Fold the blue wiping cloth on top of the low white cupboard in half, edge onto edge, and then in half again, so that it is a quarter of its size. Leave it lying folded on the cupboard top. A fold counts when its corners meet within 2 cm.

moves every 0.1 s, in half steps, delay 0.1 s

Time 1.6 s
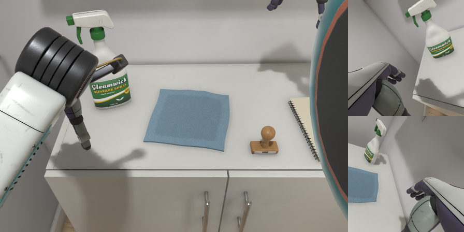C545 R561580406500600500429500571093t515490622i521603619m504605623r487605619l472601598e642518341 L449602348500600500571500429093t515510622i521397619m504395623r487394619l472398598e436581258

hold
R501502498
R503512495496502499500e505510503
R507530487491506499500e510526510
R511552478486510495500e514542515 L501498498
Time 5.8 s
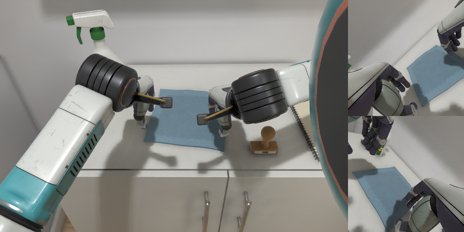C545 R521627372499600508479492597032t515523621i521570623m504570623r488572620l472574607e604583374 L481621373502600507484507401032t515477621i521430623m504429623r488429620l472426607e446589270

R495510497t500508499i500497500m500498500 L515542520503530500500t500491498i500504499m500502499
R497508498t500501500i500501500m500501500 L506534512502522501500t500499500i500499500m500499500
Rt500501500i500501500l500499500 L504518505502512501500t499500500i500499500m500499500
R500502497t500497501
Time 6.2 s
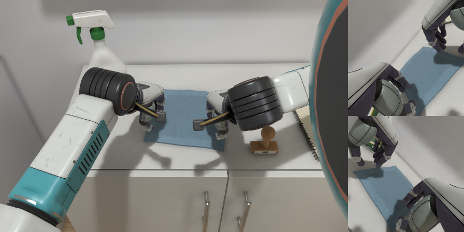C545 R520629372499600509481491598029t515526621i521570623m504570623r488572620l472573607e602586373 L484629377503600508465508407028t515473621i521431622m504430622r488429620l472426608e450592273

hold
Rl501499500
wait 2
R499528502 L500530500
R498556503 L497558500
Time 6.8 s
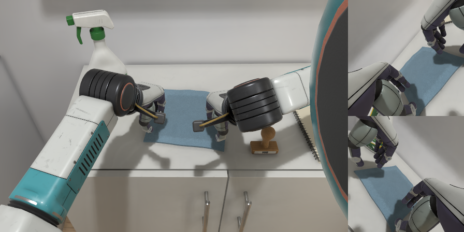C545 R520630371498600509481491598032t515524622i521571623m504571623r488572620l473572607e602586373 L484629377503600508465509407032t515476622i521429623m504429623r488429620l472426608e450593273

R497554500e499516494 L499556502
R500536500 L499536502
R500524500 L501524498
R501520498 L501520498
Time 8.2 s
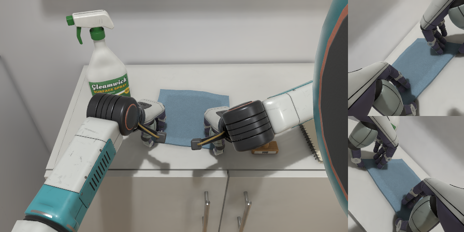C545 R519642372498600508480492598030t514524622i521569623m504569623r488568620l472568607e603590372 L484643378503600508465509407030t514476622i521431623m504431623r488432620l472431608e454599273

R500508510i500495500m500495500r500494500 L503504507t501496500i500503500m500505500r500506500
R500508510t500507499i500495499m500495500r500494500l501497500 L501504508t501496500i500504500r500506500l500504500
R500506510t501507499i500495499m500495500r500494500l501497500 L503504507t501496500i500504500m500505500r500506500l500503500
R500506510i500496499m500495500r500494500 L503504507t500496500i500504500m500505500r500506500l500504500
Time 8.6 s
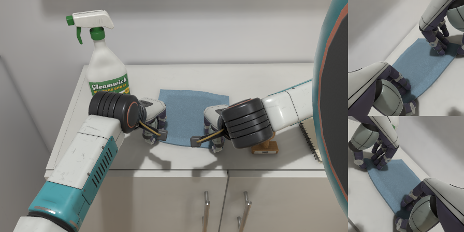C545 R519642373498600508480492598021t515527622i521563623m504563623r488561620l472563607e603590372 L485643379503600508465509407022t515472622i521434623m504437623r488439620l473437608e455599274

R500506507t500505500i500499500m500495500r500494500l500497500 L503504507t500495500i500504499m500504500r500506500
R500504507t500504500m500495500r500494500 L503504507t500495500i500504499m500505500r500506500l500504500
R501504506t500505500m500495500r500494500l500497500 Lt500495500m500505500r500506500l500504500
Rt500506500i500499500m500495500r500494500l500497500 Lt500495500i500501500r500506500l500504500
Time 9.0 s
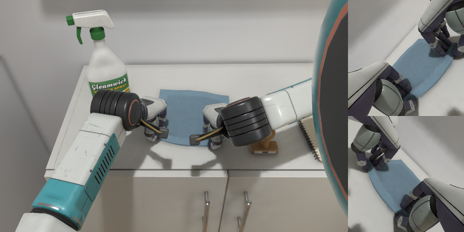C545 R518643375498600509480491598012t515532622i521560622m504557623r488554620l473559607e603590372 L485643380503600508465509407012t515468622i521440622m504443623r488446620l472441608e456598275

Rt500506500m500495500l500497500 L500504500t500495500i500499500m500505500l500504499
Rt500506500m500495500l500496500 Lt500495500i500499500m500505500l500505499
Rt500506500i500496499m500495500l500496499 Lt500494500i500501500m500505500
Rt500507500i500496499m500498500l500495499 Lt500494500i500500501m500505500l500500501
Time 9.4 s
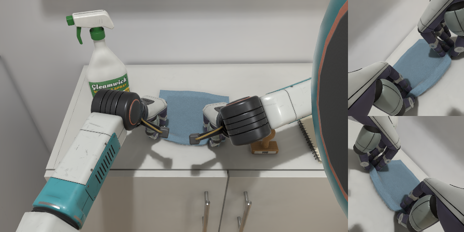C545 R518642375498600509480491598005t515536623i521559622m504553623r488548620l472556607e603590372 L485643381503600509465509407005t515464622i521440622m504447623r488452620l472447607e456598276

Rt500508499i500496499m500499499l500496499 Lt500493499m500501499l500502500
R503502500i500497499 L498500499t500492499i500501500
R503494500t500504498 L497492498t500496499i500504499
R501482496 L497480493i500505499m500502499
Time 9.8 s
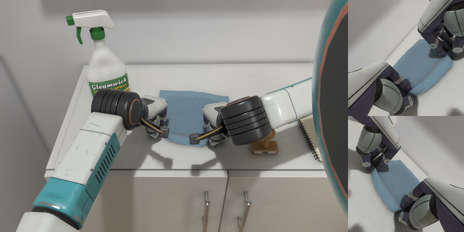C545 R518642375498600509480491598002t515538624i521557622m504553624r488548620l472551606e603590372 L485642381503600509465509407003t515462623i521440622m504447624r488452620l472449606e456598276

R499470487497500500500i500502501 L497470488497500500500
R498466479496500499500i500503501 L495466479496500502500e479478492
R499468474496500499500 L494468474496500502500i500505499
R498472469494500498500i500498500 L492472470494500501500
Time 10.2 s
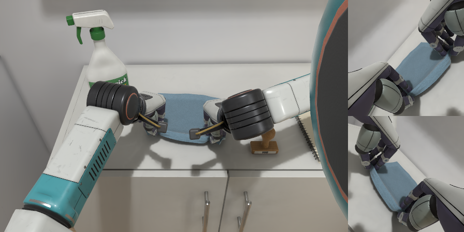C545 R518637373498600507481493598003t515537623i521558622m504553624r488548620l472550606e602588372 L485637378502600507465507407003t515462623i521442622m504446624r488452620l472450606e453595274

R497474466494500498500i500495499e481494506 L494474467494500501500i500505499
R496476468494500498500 L493476468493502503500i500505499
R495480472494500498500i500495499 L494478471
R496482478i500495499 L496482475496500502500i499505498
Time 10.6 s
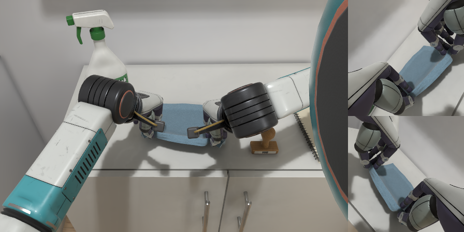C545 R517631365499600503480497598003t516537623i522557622m504553624r488548620l472550606e598588374 L483631371501600503464503407003t515463623i522444621m504446624r488452620l472450606e448592271

R498486482497500498500 L497486480t500495498i499502500
R499490487i499494498 L497490488497500500500t502481492i499508497m501506497
Ri499498500 Lt504468483i499516494m501510495
Rt501517493i499492497m501494497 Lt506459474i498523490m501513493
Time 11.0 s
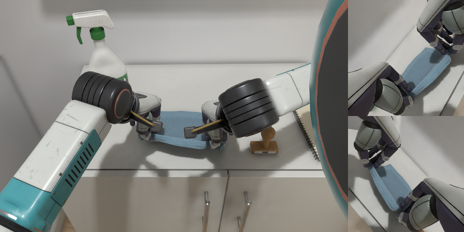C545 R517628361501600500481500598002t516537623i522556621m504553624r488548620l472550606e595588374 L483628367500600501464501407002t515462623i521444621m504447624r488452620l472450606e446591268

R501500498t503531484i498484494m501490495 Lm501513493
Rt506540475i498477490m501487493 Lt506460474m502513493
hold
hold
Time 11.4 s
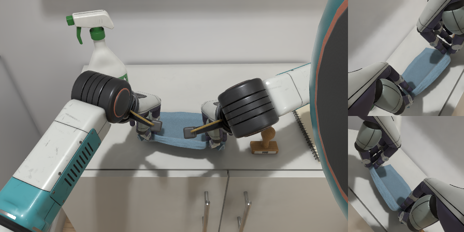C545 R517628361500600500481500598000t515539622i519556621m504553623r488548620l472550606e595588374 L483628367500600500464500407000t515460623i522444621m501448623r488452620l472450606e446591268

hold
Rt506539475m502487493
R502500501
R503498512500498500500 L502498511500496500500
R507496525500494500500 L506496526500494500500
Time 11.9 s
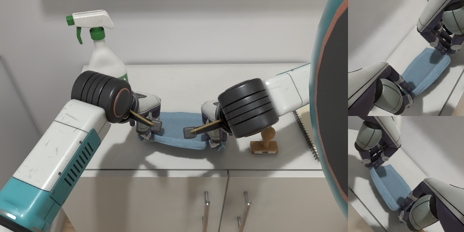C545 R517628361501600500481500598000t515539622i521556621m501552623r488548620l472550606e595588374 L483628367500600500464500407000t515460622i522444621m501448623r488452620l472450606e446591268

R511496540 L508496540
R513500551 L509500546
R512510553 L508508547
R511518550 L509516546
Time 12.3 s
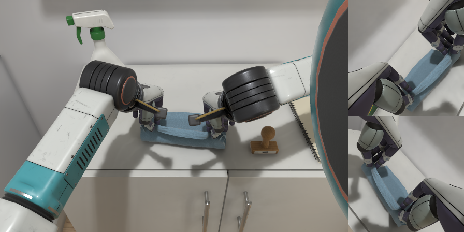C545 R518628371501600500478500598000t516539622i521556621m501552623r488548620l472550606e603584374 L484628376500600500466500406000t515460622i522444621m501448623r488452620l472450606e452590277

R511524547 L509524543
R509528543 L506528539502498501500
R507530535 L503532530
R506530526 L501530523
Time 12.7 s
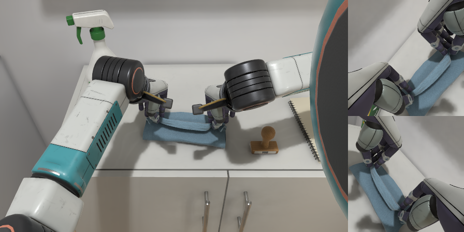C545 R520633379501600500478500598000t516539622i521556621m501552623r488548620l472550606e606584373 L486633384500600500467500406000t515460622i522444621m501448623r488452620l472450606e457590283

R504526518 L501524516
R503520512 L502518511
R504512505 L499510504
hold
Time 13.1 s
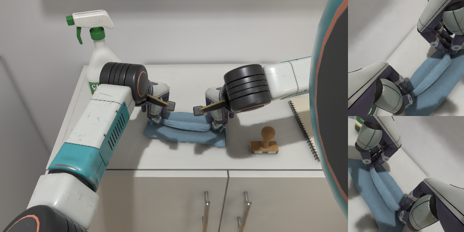C545 R521638384501600500478500598000t516539622i521556621m501552623r488548620l472550606e608585372 L486638388500600500467500406000t515460622i522444621m501448623r488452620l472450606e462592286

hold
R500490500e502488504 L497492493
R501482498 L497482488
R501478496500500500500 L496478482
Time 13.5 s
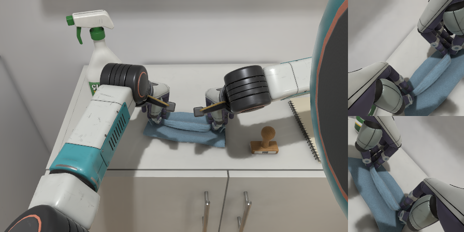C545 R520638384500600500478500598000t516539622i521556621m501552623r488548620l472550606e608584372 L486638388500600500467500406000t515460622i522444621m501448623r488452620l472450606e461592285

R501482496 L496482482
R500498503 L497498493
R501514508 L499512504
R503522510 L501518508
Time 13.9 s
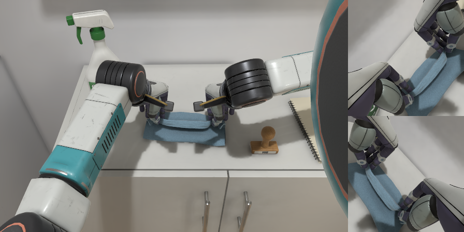C545 R520636384500600500478500598000t516539622i521556621m501552623r488548620l472550606e608583373 L486636386500600501467501406000t515460622i522444621m501448623r488452620l472450606e460592284

R503518510 L500516507
R502510504 L500510503
hold
hold
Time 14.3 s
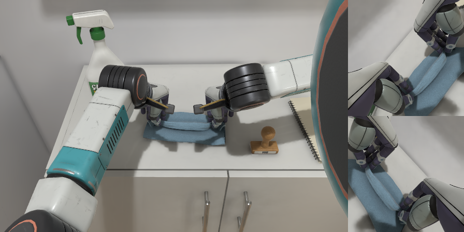C545 R521639385500600500478500598000t516539622i521556621m501552623r488548620l472550606e608584372 L486639387500600501467501406000t515460622i522444621m501448623r488452620l472450606e461592285

hold
hold
hold
Rt505535479i498480492m503490495r500502500l500501501 Lt506465478i498519492m503510495r500498500l499498500
Rt502515491i499495498m502502498r499511501l497510502 Lt503485491i499504498m502498498r499490501l498491502
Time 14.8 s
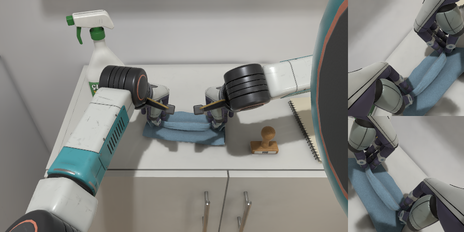C545 R521639385500600500478500598000t516539622i521556621m501552623r488548620l472550606e608584372 L486639387500600501467501406000t515460622i522444621m501448623r488452620l472450606e461592285

Rt499490499i499513501m501517500r499521501l498521502 Lt501510499i499487502m501483501r499476501l499480502
Rt498480500i499520502m501518500r500523500l499522501 Lt500520499i499485501m501482500r499473501l500478501
Rt499477501i499521501m502516500r501516499l502517500 Lt499523501i500480501m502484500r501483499
Rt500485501i500512500m502511500r501509498 Lt499516501i500489500m502489499r501492498l501492499
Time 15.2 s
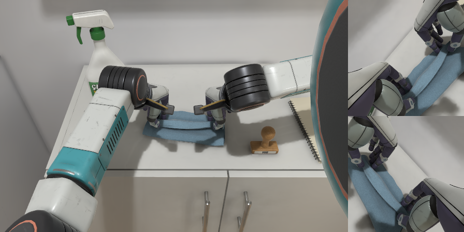C545 R521639385500600500478500598025t515529622i521569624m503567623r487569621l470571608e608584372 L486639387500600500467500406024t516471621i521432623m503433623r486428621l471430608e461592284

Rt500495500i500503499m501506500r500504499l502505499 Lt500505500i500495500m501494500l501495499
Ri500499499
Rt500501500 Lt500499500
Ri500499500
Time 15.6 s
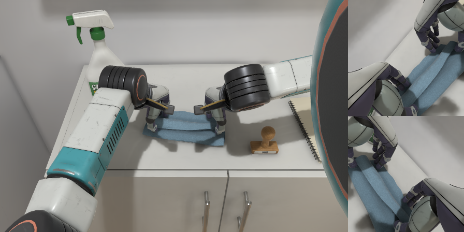C545 R521639385500600500478500598041t515519622i521576623m504575623r487575619l472577607e608584372 L486639387500600501467500406041t515480622i521425623m504425623r487424619l472423607e461592284

R500500500503500502500 L500498500503500500500
R501500498509500501500 L498500499507500497500
R501498498513500502500 L498500499513500495500
R500498500517500504500 L500498500516500494500
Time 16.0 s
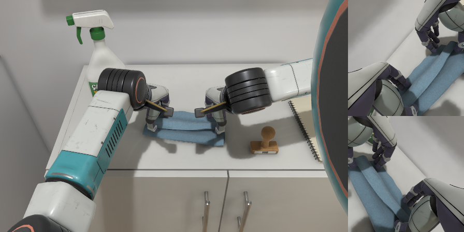C545 R521639385499600504478496597040t515520622i521575623m504575623r487575619l473578607e608584372 L486639387501600504467504406041t515480622i521425623m504425623r487424619l472423607e460593283

R502498504517500504500 L500496503516500494500e488514482
R503496512518500503500 L503496512517500493500
R504498522515500503500 L502498521515500493500
R505500528510500503500 L503500530510500497500
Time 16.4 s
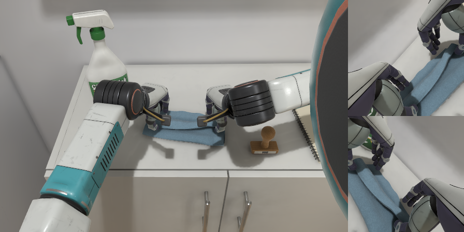C545 R521639388497598517478483596040t515520622i521575623m504575623r487575619l473578607e609585371 L486639389506598517468518407041t515480622i521425623m504425623r487424619l472423607e458597280

R507498532 L504496532
R505494531 L505492531
R503482520 L503482520
R500466503497500500500 L502468504499500502500
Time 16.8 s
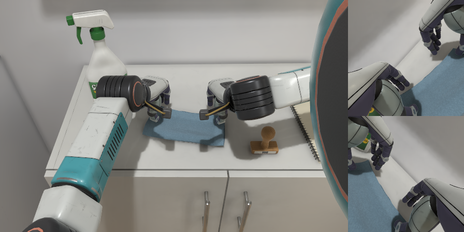C545 R522638394496598520478479595040t515520622i521575623m504575623r487575619l473578607e611584371 L487638396507598519468521408041t515480622i521425623m504425623r487424619l472423607e463596284

R498454489494500498500 L498454489496500502500
R497452480490500497500 L498452479490500503500
R497464480491500499500 L497464480490500503500
R500482490e497488505 L498482489
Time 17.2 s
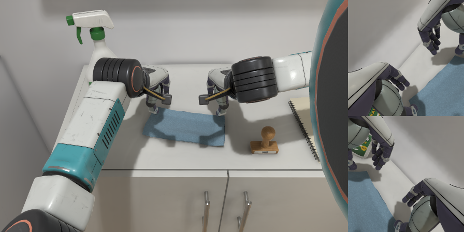C545 R521629392497599515478485596040t515520622i521575623m504575623r487575619l473578607e611581372 L487628394505599515467516407041t515480622i521425623m504425623r487424619l472423607e461592285

R500496497498500499500 L501496496497500500500
hold
hold
hold
hold
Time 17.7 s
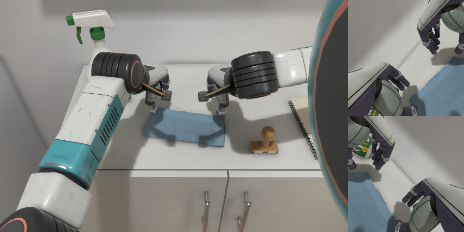C545 R521628391497599514478486597040t515520622i521575623m504575623r487575619l473578607e611580373 L487628393504599513467514406041t515480622i521425623m504425623r487424619l472423607e459590285

L502498501
hold
hold
hold
R502516501493502500500t500504500i500496500m500496500r500497500l500497500 L502518511493500503500t500496500i500502500m500504500r500503500l500504500e514486518
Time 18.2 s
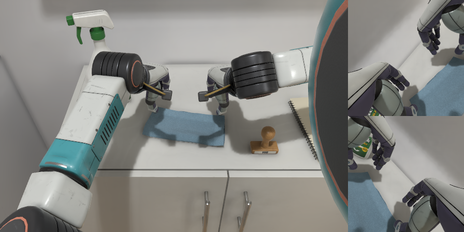C545 R521628391497599514478486597040t515520622i521575623m504575623r487575619l473578607e611580373 L487627393504599513467514406041t515480622i521425623m504425623r487424619l472423607e460590285

R500534503485506497500t500505499i500497500m500499500r500496500l500496501 L504536522487500505500i500504500r500504500e532474538
R500542507482508497500t501516496i500491499m500495499 L505542528483500507500e545470547
R499542504482506497500t500501500i500499500m500498500l500499500 L501540526484500506500t501493499i500503500e551470546
R499536502490504497500t500505499i500496499m500497499l500499500 L501534513490500503500t500499500i500499500e533480529
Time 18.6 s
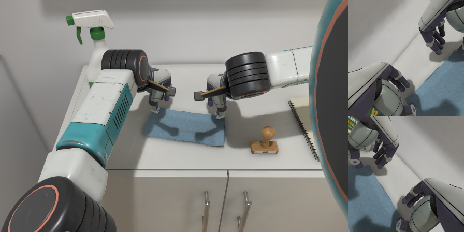C545 R521635392499600503482497598026t516529620i521569623m504572622r487572619l472574608e609581373 L487635397501600503467503406033t515476622i521428623m504428623r487428619l472427607e466586292

R500528500t499494502i500503500m500500501 L500528503t500498500i500501500m500501500e512492511
R500522497 L498522499t499502500e503498502
R501518498 L500516500i500501500e502500501
Lt500502500
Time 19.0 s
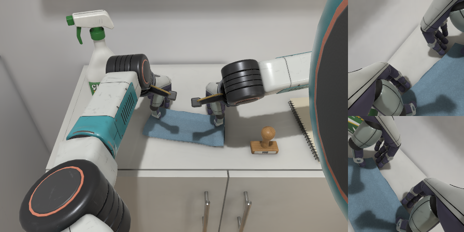C545 R521641392500600500483500599030t515526622i521571622m504571623r487571619l472573608e608583372 L487641398500600500467500406030t515475622i521429623m504429623r487428619l472427607e471583296

L500504500m500499500
R500502500t500498501
Rt500497501 Lt500501501
Rt500500501i500501501m500497500r500498500l500497500 L500500497t500500501m500502500r500501500l500505500
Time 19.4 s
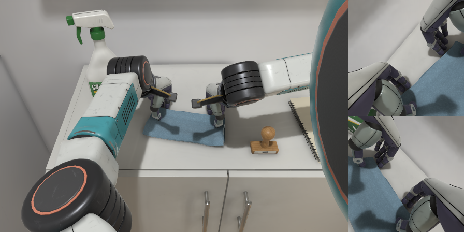C545 R521642392500600500483500599031t515525622i521571623m504571623r487571619l472573608e608584372 L487642398500600500467500406032t515475621i521429623m504429623r487428619l472427607e471583296

R502502497t500504500i500498500m500494499r500495500l500494500 Lt500496500i500503500m500505500r500505500l500509500
R502502494i500496500m500494499l500494500 L498502496t500496500
R502502494t500504500i500493500m500494500r500495500l500494500 L499502494t500496500i500504500m500505500r500505500l501506500
R501502496t500504500i500496500m500495500r500495500l500495500 L499500494t500496500i500504500m500505500r500505500
